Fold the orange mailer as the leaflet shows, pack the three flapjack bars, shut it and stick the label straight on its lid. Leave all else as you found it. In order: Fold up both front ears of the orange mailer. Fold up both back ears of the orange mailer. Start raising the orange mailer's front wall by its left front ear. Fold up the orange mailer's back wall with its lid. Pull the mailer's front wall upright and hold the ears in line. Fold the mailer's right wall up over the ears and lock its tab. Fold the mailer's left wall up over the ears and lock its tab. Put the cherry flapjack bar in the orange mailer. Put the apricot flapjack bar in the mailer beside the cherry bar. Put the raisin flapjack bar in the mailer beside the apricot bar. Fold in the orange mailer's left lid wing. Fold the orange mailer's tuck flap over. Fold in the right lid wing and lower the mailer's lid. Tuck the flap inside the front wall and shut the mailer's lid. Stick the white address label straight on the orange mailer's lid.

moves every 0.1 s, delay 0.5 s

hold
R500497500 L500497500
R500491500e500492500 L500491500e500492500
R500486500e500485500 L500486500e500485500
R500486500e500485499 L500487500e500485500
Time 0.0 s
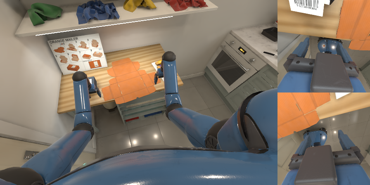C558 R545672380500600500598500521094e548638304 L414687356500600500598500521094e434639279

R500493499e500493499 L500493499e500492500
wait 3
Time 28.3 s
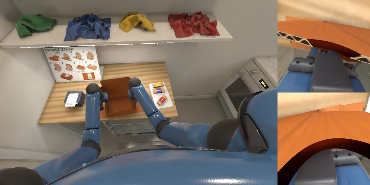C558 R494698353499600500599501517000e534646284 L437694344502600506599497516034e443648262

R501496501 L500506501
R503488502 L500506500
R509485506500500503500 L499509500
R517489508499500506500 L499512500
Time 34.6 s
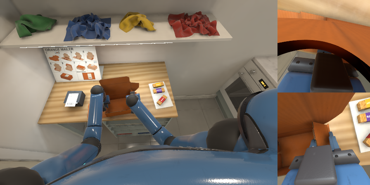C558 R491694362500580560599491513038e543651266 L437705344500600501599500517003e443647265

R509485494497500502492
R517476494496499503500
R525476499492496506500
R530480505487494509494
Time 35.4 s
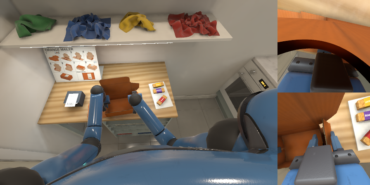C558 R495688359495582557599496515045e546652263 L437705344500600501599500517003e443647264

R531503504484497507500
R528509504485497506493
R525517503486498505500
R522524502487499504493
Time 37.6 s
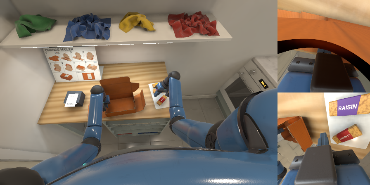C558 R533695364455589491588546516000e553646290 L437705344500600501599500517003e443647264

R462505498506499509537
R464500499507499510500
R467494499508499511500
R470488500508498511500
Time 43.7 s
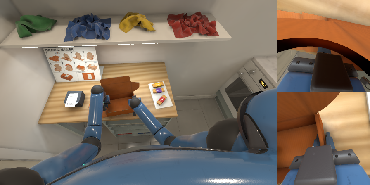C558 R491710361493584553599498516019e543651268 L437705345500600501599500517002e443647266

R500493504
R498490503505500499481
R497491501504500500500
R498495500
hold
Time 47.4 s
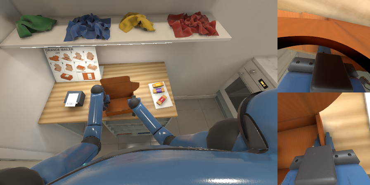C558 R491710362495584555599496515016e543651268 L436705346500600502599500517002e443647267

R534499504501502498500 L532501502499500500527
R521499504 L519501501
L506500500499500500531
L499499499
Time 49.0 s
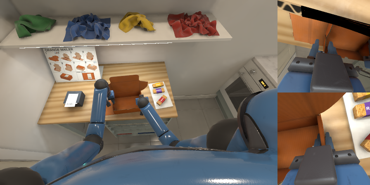C558 R506708363497582558599495512015e548652261 L446692346503600501599497517029e445646267

L459513497502500488492
L464520496502500487500
L470524496502500488500
L480518497502500492500
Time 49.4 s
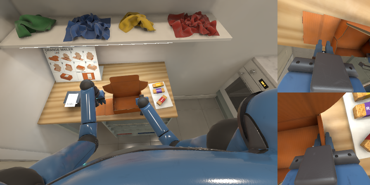C558 R506708363497582558599495512015e548652261 L431692346516599502597484516015e438646267

L490509498501499496500
hold
hold
hold
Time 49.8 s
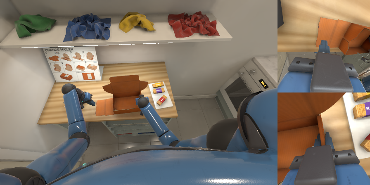C558 R506708363497582558599495512015e548652261 L414697344534594505593465516000e428643269

hold
hold
hold
L499501501
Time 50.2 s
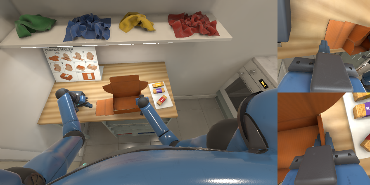C558 R506708363497582558599495512015e548652261 L408702343542591507589458516000e424642271

hold
hold
L500500501
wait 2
R502504500500501506500 L501509510500503500500
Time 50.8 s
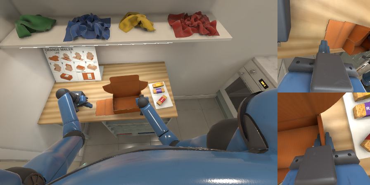C558 R506708363497582558599495512015e548652261 L408702343541591507589458516000e424642271

R502504500499500514500 L504517519500505500500
R503504500499500515500 L511517516
R503504501499500511500 L518512507500501500500
R502504500500500506500 L517506502
L512500502500500500522
R500504500501500496500 L507493502
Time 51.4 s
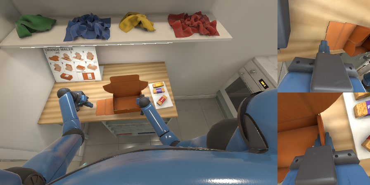C558 R507708363492582557599502512014e549652260 L409705347542591506590458513000e423641273

R500504500501500491500 L504487501501500500540
R499504500501500490500 L506485501503500498539
R499504500501500491500 L511486503506500495500
R499504500501500492500 L516491505510501491500
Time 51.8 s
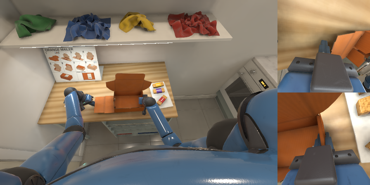C558 R507708363480581556598516512014e550652258 L415709349542591505590458511000e424639277

R499504500501500493500 L521494506512501489500
R499504500501500494500 L525496507513501489500
R499504500501500496500 L527498507513502490500
L528498507511502492500
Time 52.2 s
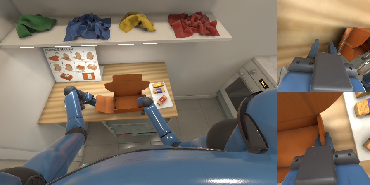C558 R507708363490582557599504512014e550652259 L418704350544589508589455510042e426640274

L526496507508502494500
L517497504505501497500
L508499503503501499500
L503501501
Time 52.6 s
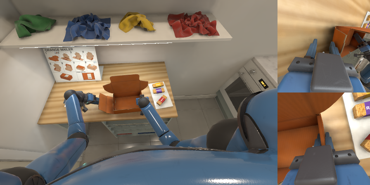C558 R507708363496582558599496512014e548652260 L427701353557579522581441499044e428643269

hold
hold
hold
L509491504503501499500
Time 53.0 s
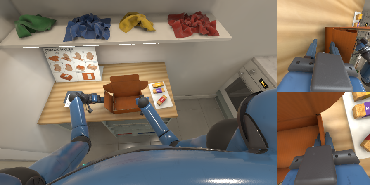C558 R506708363497582558599495512014e548652261 L436699355563572529577436491044e431645266

L517482507506501499500
L519482507507501500500
R500503499501500498500 L518489505507500500500
L517496504507499502500
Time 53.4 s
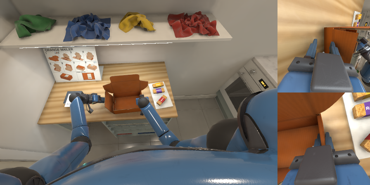C558 R507708363497582558599495512014e548652260 L437699355563571530576436490044e431646265

L517500504507498504500
L517503504506496509500
L515504503506493515500
L511504502506489520500
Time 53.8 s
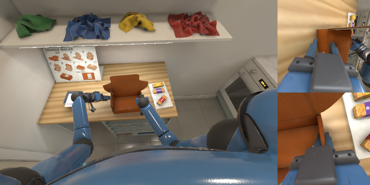C558 R506708363497582558599495512014e548652261 L443693357564569534576437484044e434647263

R499503500 L506505500505487523500
L503507499503485524500
L501508499502485523500
L500509499500486520500
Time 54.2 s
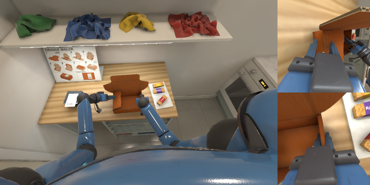C558 R507708363498582558599495512015e549652260 L450693358554571544583448482044e439649257

L500512499499488517497
L500523500499492513500
L498532500499495508500
L496526499
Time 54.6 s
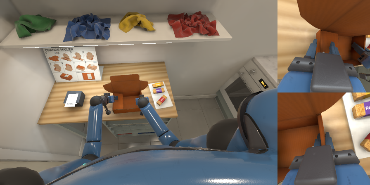C558 R506708363498582558599495512015e548652261 L452695358518581556598480498044e444651246

L495514499499499501500
L494503500
L494497500
L496497500500500500460
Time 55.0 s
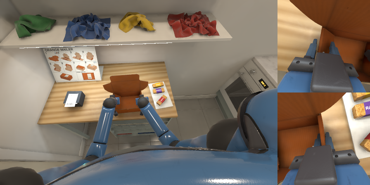C558 R506708363498582558599495512015e548652261 L453702358491582557599502512045e446652245

L498499500500500500460
L497499501500500501469
hold
hold
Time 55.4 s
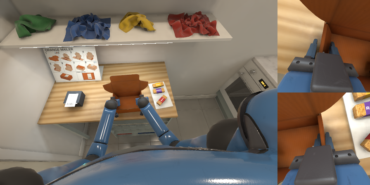C558 R506708363497582558599495512015e548652261 L451707357489582556599503514042e447651246

hold
hold
L498500500
L495499500499499503500
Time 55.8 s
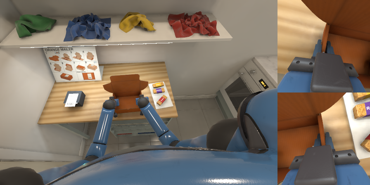C558 R507708363497582558599495512015e548652261 L451705357492582557599501513016e447652245

L495500500
L495500501499499502500
hold
hold
hold
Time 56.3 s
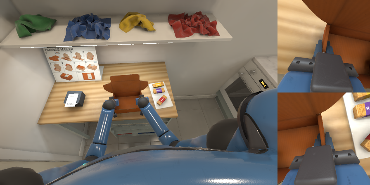C558 R506708363497582558599495512015e548652261 L450706357492582557599501513014e447652244

hold
L498501500499499502506
L498502501
L498502501
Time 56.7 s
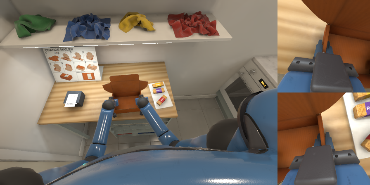C558 R506708363497582558599495512015e548652261 L449705357491582557599502512013e446652244

L498503501
L498506500
L498509500
L497513500
L496517500499499501510
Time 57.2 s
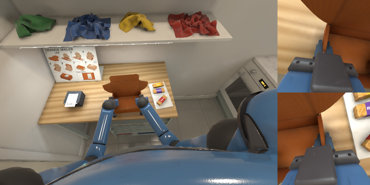C558 R506708363498582558599495512015e548652261 L449706357491582557599502512013e446652244

L495520500
L497516501
L496519501
R501504502500499498500 L496521501
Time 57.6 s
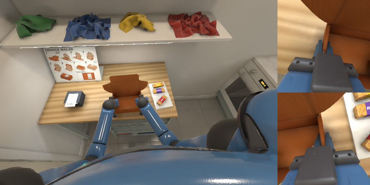C558 R506708363498582558599495512015e548652261 L449706358491582557599503512014e446652245

L495521502502499500492
L495521502
hold
hold
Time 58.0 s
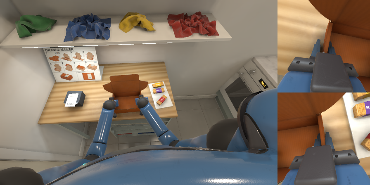C558 R506708364498581558599495511015e548652262 L448709358490582556599504512024e446652247

hold
hold
hold
R501501501 L497510501
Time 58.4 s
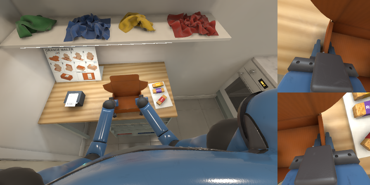C558 R506708364498581558599494511015e547652263 L448710358490583554599503513021e446651248

R500498501 L499502501
R500498506 L499500507
R501498510500500499531 L498500513504499502528
R501498508 L498500510
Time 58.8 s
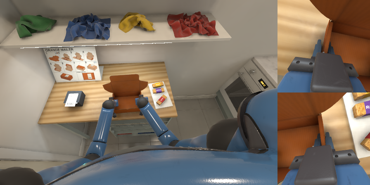C558 R506708364498581558599494511015e547652263 L448710358492583555599502512019e446651248

R501498503 L499499505
hold
L500501501
hold
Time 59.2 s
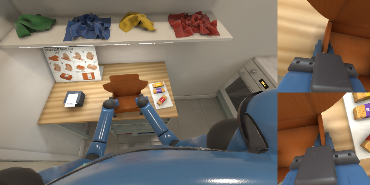C558 R506708364498582558599494512014e548652261 L449709358491584554599503512018e447651246

hold
hold
hold
hold
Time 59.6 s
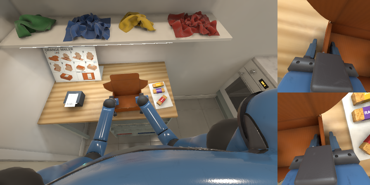C558 R506707365498582558599494512044e547652263 L449708360490582556599504513046e447651248

hold
R500500499
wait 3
R500479500 L500482500
R499458500 L500462500
R499455499 L500455501
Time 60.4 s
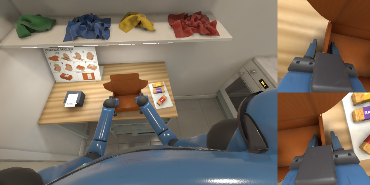C558 R506707365499582558599493512046e547652262 L449708360489582556599504513046e447651248

R502462499500501500503 L498459500500502500496
R513474501497507502500 L488466501497510504500
R525485502493515505506 L476474502493521509490
R534496500489520506500 L468477505492531511500
R540505498487523505508 L467477509492538510494
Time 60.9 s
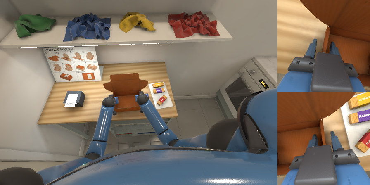C558 R506698365499582558599493512046e547652262 L449700359489582556599504513046e447651247

R547511495485526506500 L473473513494543511500
R554515491484530506500 L481468515496546511500
R560517486482534507500 L489462513499547508500
R558516485482533507500 L497461510502547503500
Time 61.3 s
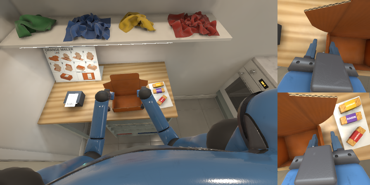C558 R512686365502584554600497501046e547652264 L443685360493584553599511496038e445651251

R537510490489521504500 L508470509505545500500
R512503497496507501500 L516482508506540498500
L513491505505527498500
L506496502503513499500
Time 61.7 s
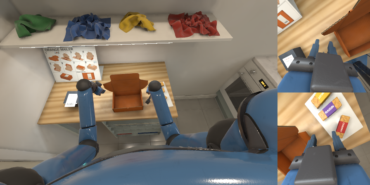C558 R532690363510594531593503462054e548651269 L432673365510589544575522438032e440647264

L502499500501505500500
hold
hold
L501500500
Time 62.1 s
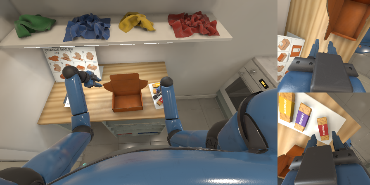C558 R548694358510599511576500435054e549650273 L434660369536587534520528406032e432640278

hold
hold
hold
L500499499
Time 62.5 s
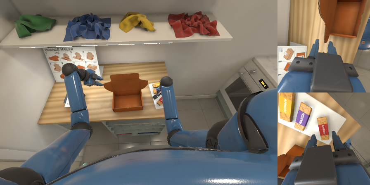C558 R548694359510599511576499435054e549650274 L436659370541586531508531405032e432638280

hold
hold
hold
R502512502500502501500
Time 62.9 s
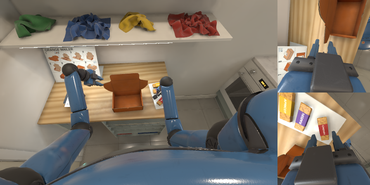C558 R548694359510599511576499435054e549650274 L436659370541586531509531405032e432639280

R504525504499504501500
R503530503
R501528501 L500500500
R500520499
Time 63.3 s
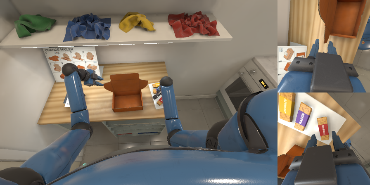C558 R548694359510599511576499435054e549650274 L436659370541586531509531405032e432639280

R500512499501500500479
R500505500
R500502499
hold
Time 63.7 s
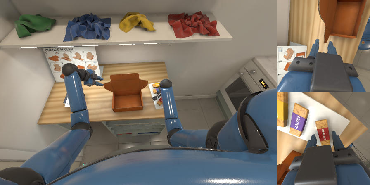C558 R549705360510599510574499432054e549650275 L436659370541586531509531405032e432639280

R500500500
hold
hold
hold
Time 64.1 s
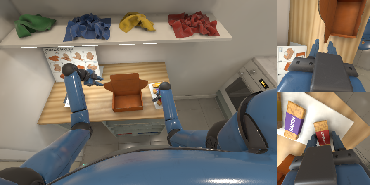C558 R549710360510599510574500432054e549650274 L436659370541586531509531405032e432639280

hold
R500483500
R498467500
R490467500499497500500
R481476500499494500500
R470480501499491501500
